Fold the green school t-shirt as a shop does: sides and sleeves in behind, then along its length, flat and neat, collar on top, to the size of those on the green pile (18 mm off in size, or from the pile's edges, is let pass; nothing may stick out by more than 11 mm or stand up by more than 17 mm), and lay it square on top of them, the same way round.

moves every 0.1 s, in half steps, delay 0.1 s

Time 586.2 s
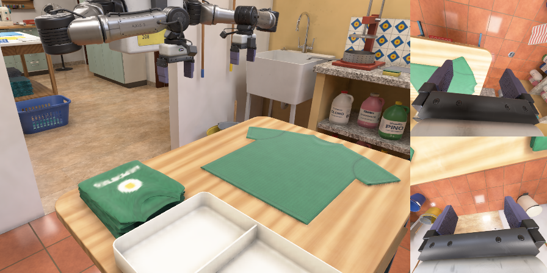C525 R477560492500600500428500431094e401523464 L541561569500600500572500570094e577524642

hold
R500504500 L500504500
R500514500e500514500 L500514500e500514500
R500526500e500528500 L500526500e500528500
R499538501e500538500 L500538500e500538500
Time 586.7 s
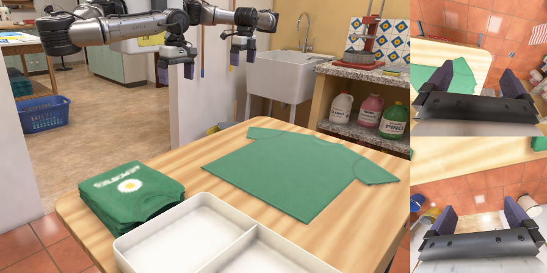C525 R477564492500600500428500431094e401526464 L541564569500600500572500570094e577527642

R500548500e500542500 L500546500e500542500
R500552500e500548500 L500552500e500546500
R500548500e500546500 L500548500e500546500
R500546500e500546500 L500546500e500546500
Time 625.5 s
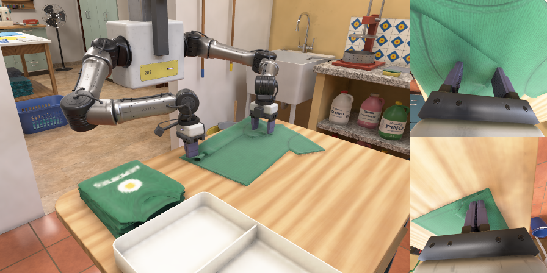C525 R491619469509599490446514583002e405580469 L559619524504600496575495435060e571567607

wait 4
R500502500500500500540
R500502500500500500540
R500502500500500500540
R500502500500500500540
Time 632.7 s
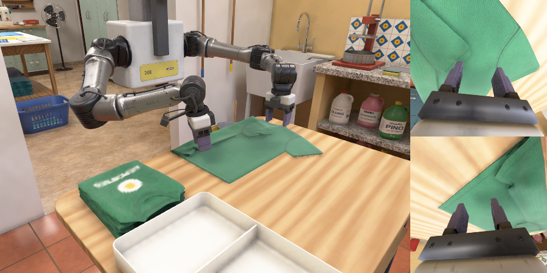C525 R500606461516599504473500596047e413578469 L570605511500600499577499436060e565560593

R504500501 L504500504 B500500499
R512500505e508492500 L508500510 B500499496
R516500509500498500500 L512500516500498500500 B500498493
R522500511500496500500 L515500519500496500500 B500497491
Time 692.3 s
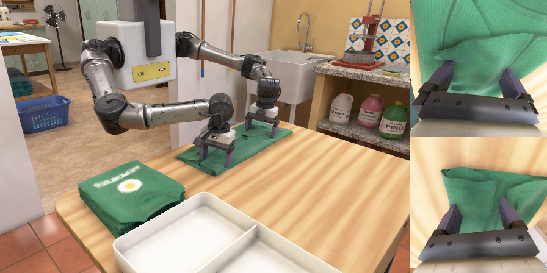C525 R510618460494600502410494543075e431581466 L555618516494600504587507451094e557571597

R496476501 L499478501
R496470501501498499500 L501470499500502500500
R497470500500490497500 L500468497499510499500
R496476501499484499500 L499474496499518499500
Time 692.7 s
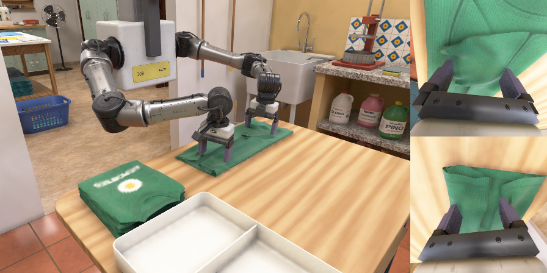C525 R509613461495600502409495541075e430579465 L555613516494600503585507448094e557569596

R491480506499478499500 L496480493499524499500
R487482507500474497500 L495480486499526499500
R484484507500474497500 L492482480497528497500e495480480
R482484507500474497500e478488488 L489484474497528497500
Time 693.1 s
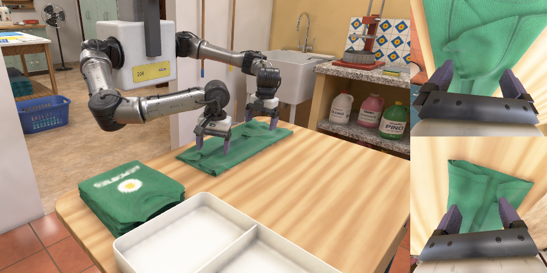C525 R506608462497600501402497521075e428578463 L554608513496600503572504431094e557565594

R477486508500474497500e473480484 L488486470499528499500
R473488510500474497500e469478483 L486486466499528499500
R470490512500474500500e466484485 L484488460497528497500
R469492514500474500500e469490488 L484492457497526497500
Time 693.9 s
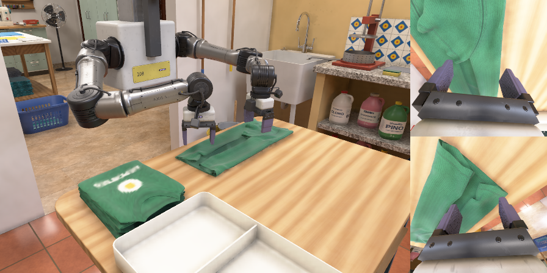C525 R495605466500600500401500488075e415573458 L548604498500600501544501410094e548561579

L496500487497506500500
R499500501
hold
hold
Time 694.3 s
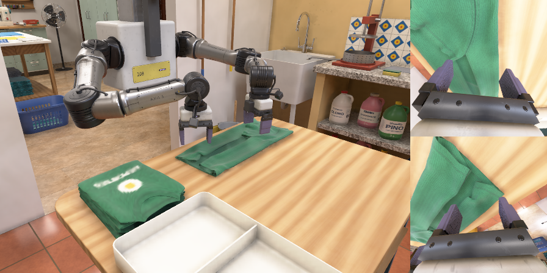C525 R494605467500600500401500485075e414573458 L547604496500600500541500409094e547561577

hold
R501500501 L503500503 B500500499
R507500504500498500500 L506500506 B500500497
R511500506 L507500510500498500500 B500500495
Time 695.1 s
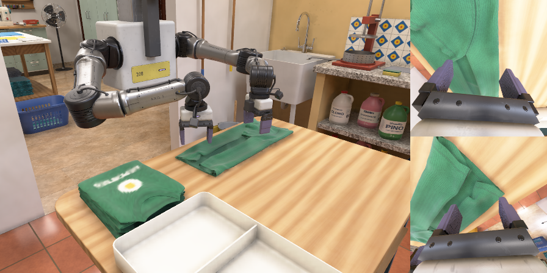C525 R494605467500600500401500485075e414573459 L547604496500600500541500409094e549562578

R529502516500494500500 L523500528500494500500 B500499485
R532500519500494500500 L526500530500494500500 B500499484
R535500518500494500500 L527500533500494500500 B500499482
R536500519500492500500 L529500534500492500500 B500499481
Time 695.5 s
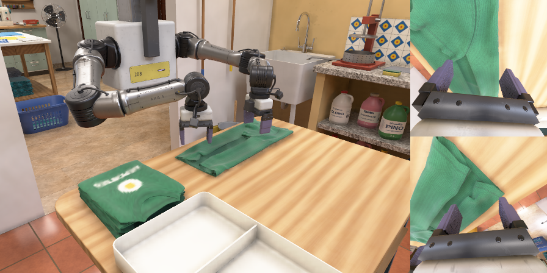C525 R494605467500600500401500485075e414574461 L547604496500600500541500409094e553562578

R540500521500492500500 L529500536502492501500e524494537 B500499480
R542500522500492500500 L533500538502492501500 B500499479
R542500524501490498500 L534500541500490500500 B500499478
R544500525500490500500 L533500542500490500500 B500498477
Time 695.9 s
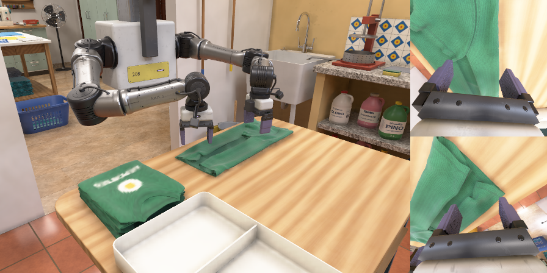C525 R494605467500600501401500484075e414573464 L548604497499600500541501409094e556562578

R543500526498490499500 L536500542500490500500 B500498476
R545500526498490499500 L536500542500490500500 B501499476
R546500525500490500500 L535500544500490500500 B501499476
R548498526500490500500e544490513 L537500545501492498500 B500498476
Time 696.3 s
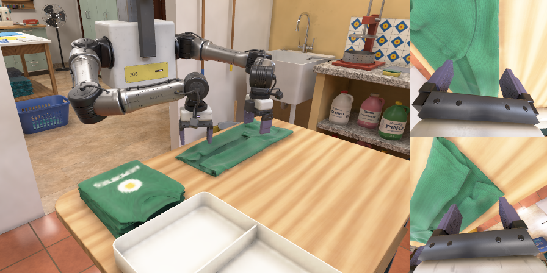C525 R494605467500600500401500484075e414573468 L548604496500600500542500409094e560563577

R545500527500492500500e543490514 L535502545500492500500 B500498476
R541500526500492500500e543494515 L533502542500490500500 B500499477
R541500525500490500500e540496515 L533498541500490500500 B500499478
R543500525500490500500e539496516 L534500541500492500500 B500499478
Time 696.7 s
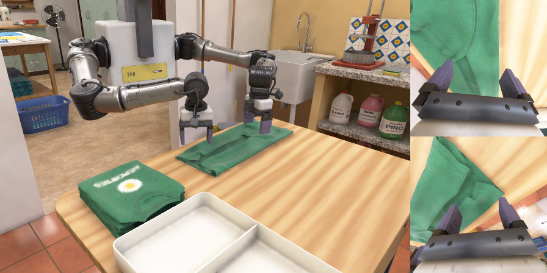C525 R494605467500600500401500484075e414571471 L548604497500600500541500409094e563563577

R542500523500492500500e537496516 L531500538502492501500 B500499479
R537500520500492500500 L528500536502492501500 B501499480
R533500519500492500500 L527500534500492500500 B501498481
R534498517500494500500 L525500530500492500500 B500498483
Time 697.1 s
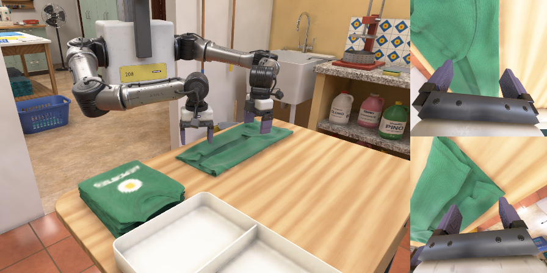C525 R494605467500600500401500484075e414570475 L548604496500600500541500409094e566563576

R529500518500494500500 L522502528500494500500 B500499484
R525502516500494500500 L520500527500494500500 B500500486
R525500513 L521498522 B500500488
R521500511500496500500 L516500518500496500500 B500499490
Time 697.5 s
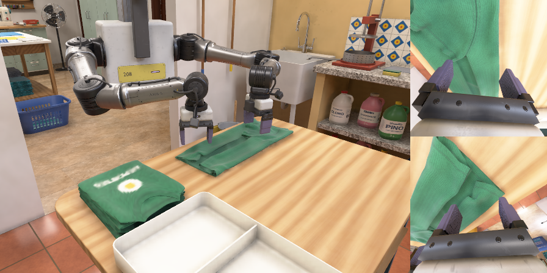C525 R495605467500600500401500485075e414570478 L548604497500600500541500409094e567563576

R514500508500496500500 L511500516 B500499491
R508500506 L506500511500498500500 B501500493
R507500503500498500500 L506500507500498500500 B501500496
R508500501 B500500498
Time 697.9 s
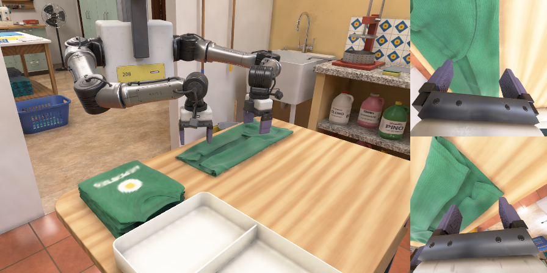C525 R494605467499600500401500485075e414570479 L548604496500600500541500409094e568563575

L501500503
hold
hold
hold
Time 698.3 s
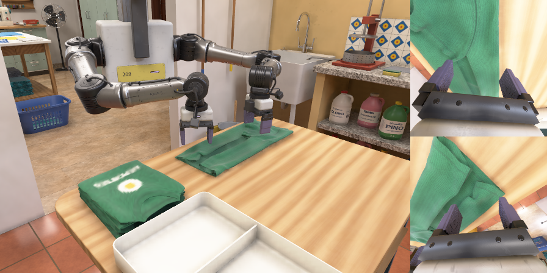C525 R494605467499600500401500484075e414570479 L548604496500600500541500409094e568563575

R500500500500498500467 L497500492500504500460
R495500502500494500500 L492500484500510500460
R492500503498490499500 L485500472500516500460
R490502503498488499500 L482500465499520502500
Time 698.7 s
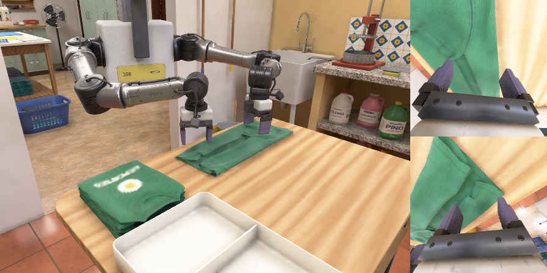C525 R493605467500600500402500480062e413570478 L546604493500600500535500406085e566563572

R491502505498486499500 L478500459499524502460
R491502505498484499500 L477500456500526500466
R490502504498484499500 L475502455500526500500
R490502504498484499500 L473502455499528502500
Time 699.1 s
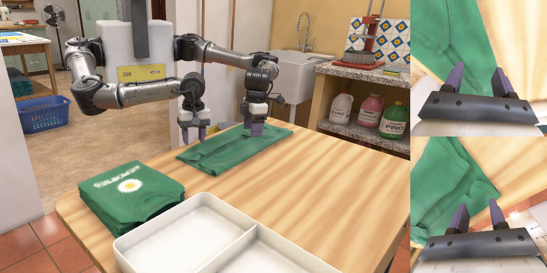C525 R491606468500600498405500469042e411571477 L541604484499600501516501401050e562563562

R490504504498484499500 L472502456499528502500
R491504505498484499500 L472502458500526500500
R492504503500484500500 L471502460500526500500
R492504503500484500500 L471502460499528502500
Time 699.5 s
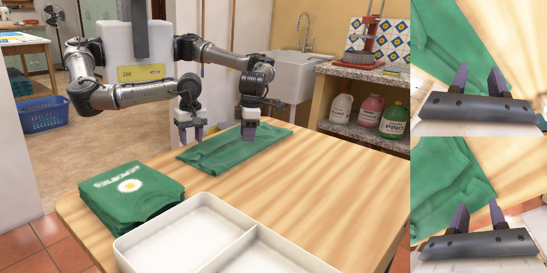C525 R489606469501600497409500458042e408571476 L535605474498600501496501400042e555563553

R492506503498484499500 L470502462497528501500
R494506504498484499500 L469502464497526501500
R494506504498484499500 L469504464500526500500
R493506501499484497500 L467504463500528500500
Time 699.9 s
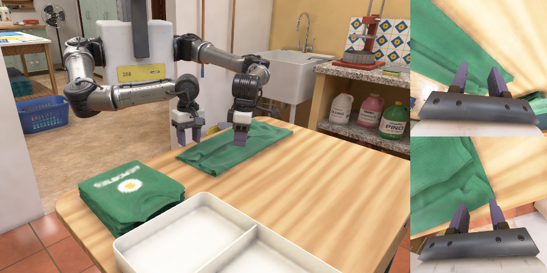C525 R488608470502600496415500447042e406572476 L529606466497600501475500403042e548563545

R493506501499484497500 L465504464499528502500
R495508502498486499500 L466506467499526502500
R497508503500486500500 L465508469500526500500e463492468
R497508501500486500500 L465512469502526501500
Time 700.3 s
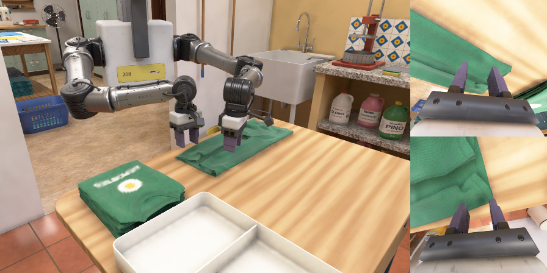C525 R487609471504600496423500437042e404573475 L520607458497600502453500412042e540563537

R496510500498486499500 L465514469501526503500
R496512500498488499500 L464518471501526503500
R497510501500488500500 L467518474501524503500
R497508501500490500500 L471516475499522502500
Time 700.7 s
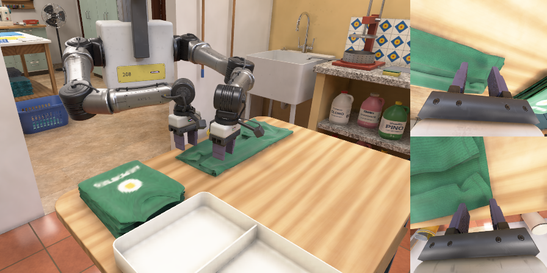C525 R486611471504600495428500430042e403574475 L514611452495600504439500421042e531564530

R498508499499492497500 L478512480500516500500
R500506500499494497500 L484510487500512500500
R500502500500496500500 L490506494
hold
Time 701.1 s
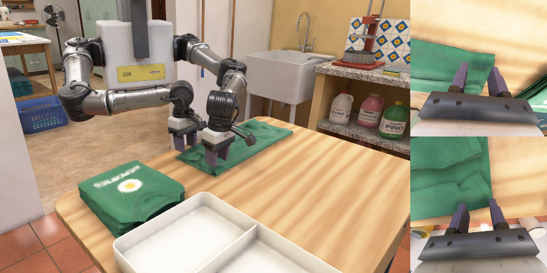C525 R486613471505600495432500427042e402575475 L510613449495600505432500427042e525564527

R502500501
hold
hold
R500502500 L500504500
R500506500 L502506501
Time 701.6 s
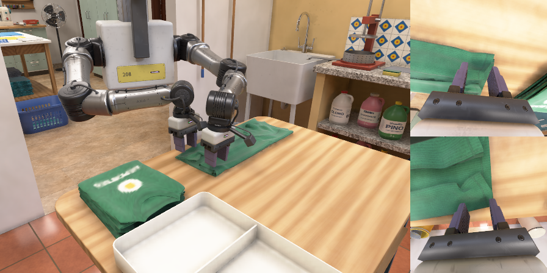C525 R486613471505600495432500427042e402575475 L510613449495600504432500427042e525564527

R500510500 L502510501
R498512499 L500512500
R498514499 L500514500
R500516500 L500514500
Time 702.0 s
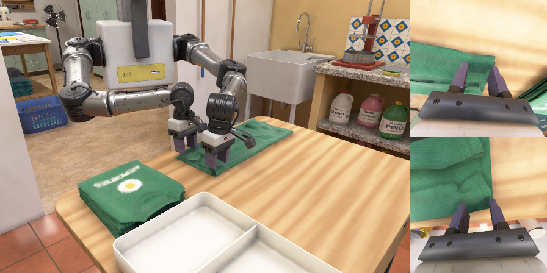C525 R486615471505600495432500427042e402576475 L510615449495600505432500427042e525566527

R500516500 L502514501
R500514500 L502514501
R500510500 L501510498
R500506500499502502500e500496500 L500508500
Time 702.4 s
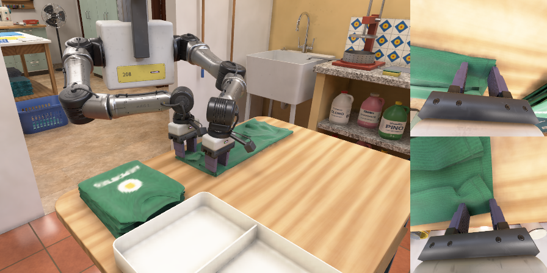C525 R486618471505600495432500427042e402578476 L510618449495600505432500427042e524567527

Re503494499 L500504500
R500502500500500500500 L502502501502500501500
hold
hold
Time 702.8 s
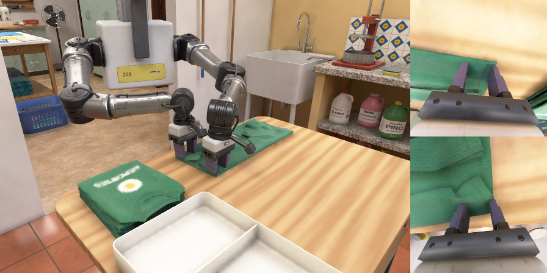C525 R486619471505600495432500427042e402577476 L510619449495600505432500427042e524567527

hold
R500500500 L500500500
R500502500 L500502500
R500504500 L500506500
R500506500 L500508500
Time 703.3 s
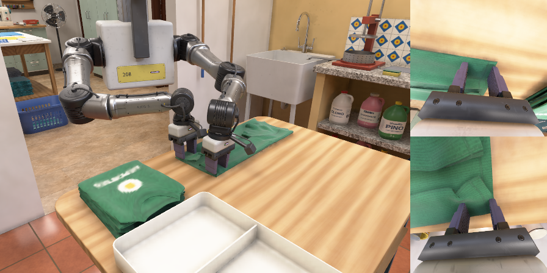C525 R486619470505600495432500427042e402577476 L510619449495600505432500427042e524568527

R500506500 L499508502
R500506500 L499508502
L499510502
R499506502
hold
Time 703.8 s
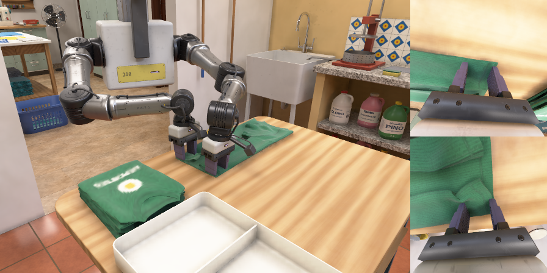C525 R486620470505600495432500427042e402578476 L510620449495600505432500427042e524568527

L499508502
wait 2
R500506500500500500490 L499508502500500500490
R500508500500500500490 L499508502500500500490
R499506502500500500490 L499508502500500500490
R497506501 L499508502500500500490
R497508501
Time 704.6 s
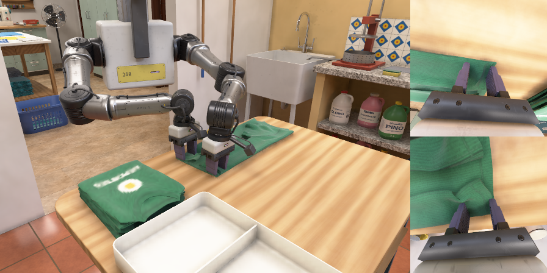C525 R486620470505600495432500427037e402578476 L510620448495600505432500427032e524568527

R499508502500500500497
hold
hold
hold
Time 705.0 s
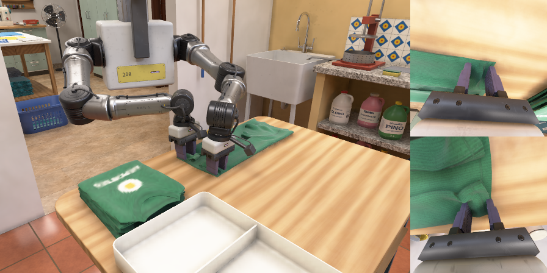C525 R486620470506600495432500427032e402578476 L510620448495600505432500427030e524568527

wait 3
L499510504
hold
L499508504
hold
hold
R497510503501500503490 L499508504502500501490
hold
R497508501 L499510504
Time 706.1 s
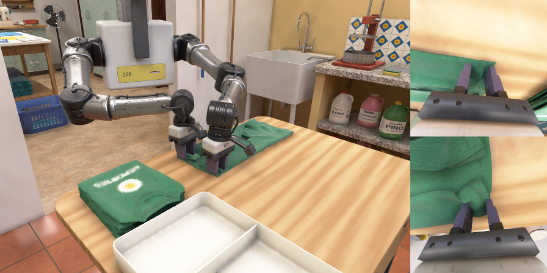C525 R486620470505600495432500427030e402578476 L510620448495600505432500427030e524568527

hold
R497508503500500500494 L499508504
L499508504499500502497
hold
